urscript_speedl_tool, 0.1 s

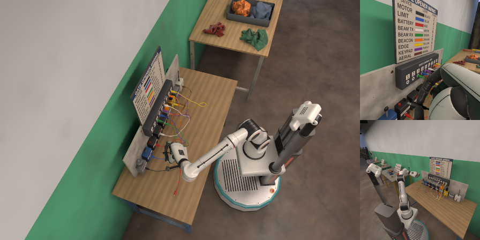R -172 1491 616, -56 80 22, 4 -24 97, 0, tips 25 51 155, 29 79 157, 9 65 89, -14 61 79, -31 60 72. Base. Camera 1819, -5 87 50, 100 5 0

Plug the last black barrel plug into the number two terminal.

speedl(in_tool([-0.142, 0.252, 0.074, -0.26, -0.29, 0.12]), a=5)
rq_move(255)
set_thumb([0.000, 0.000, 0.000])
set_index([0.000, 0.000, 0.000])
set_middle([0.000, 0.000, 0.000])
set_ring([0.000, 0.000, 0.000])
set_little([0.000, 0.000, 0.000])
set_base([0.000, 0.000, 0.00])
